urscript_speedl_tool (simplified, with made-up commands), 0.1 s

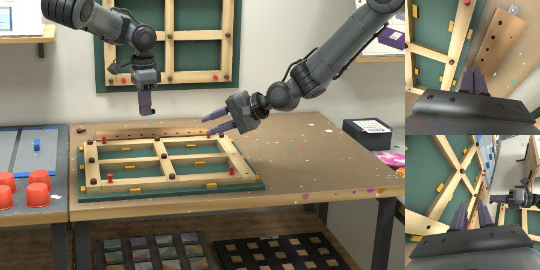R 28 499 1493, -84 46 29, -44 -89 13, 26. L -153 508 1639, 4 100 -1, -37 2 93, 7. Base. Camera 608, 1 33 94, 100 -2 0

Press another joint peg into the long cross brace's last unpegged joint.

right: speedl(in_tool([-0.247, 0.077, 0.113, -0.90, -0.05, 0.04]), a=5)
right: rq_move(183)
left: speedl(in_tool([-0.193, -0.092, -0.053, 0.03, -0.11, 1.80]), a=5)
left: rq_move(255)
set_base([0.000, 0.000, 0.00])
